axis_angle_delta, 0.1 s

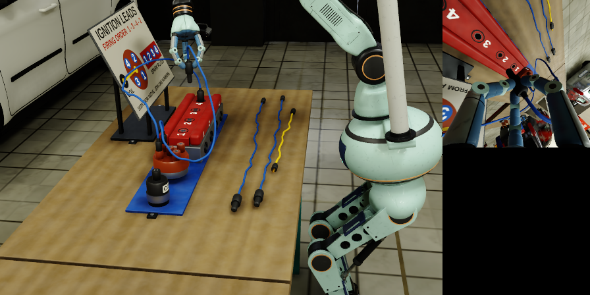R 522 178 251, -17 51 -84, -27 80 53, 15, tips 0 -11 143, 16 8 146, -17 7 146. Base. Camera 130 1872 770, 16 -89 -42, -99 -16 -3

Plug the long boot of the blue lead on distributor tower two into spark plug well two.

position: 0.0 2.1 -4.3; rotation: 0.00 0.00 1.00 0.5; gripper: 0.1; thumb: 0.0 1.3 -0.7; index: -2.5 -1.2 -1.6; middle: 2.6 -1.1 -1.6
base: 0.0 0.0 0.0
